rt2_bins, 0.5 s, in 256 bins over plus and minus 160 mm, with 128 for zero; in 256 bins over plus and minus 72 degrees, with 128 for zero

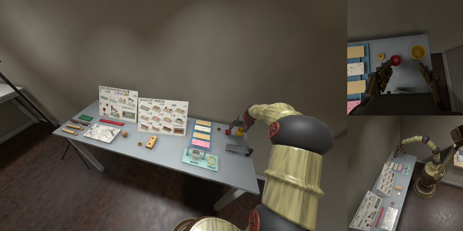R 752 -164 114, 35 -5 -94, -15 -99 0, 81. Camera 61 206 808, 73 15 -67, 20 -98 0

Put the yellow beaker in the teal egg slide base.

0 160 87 124 128 128 117 98
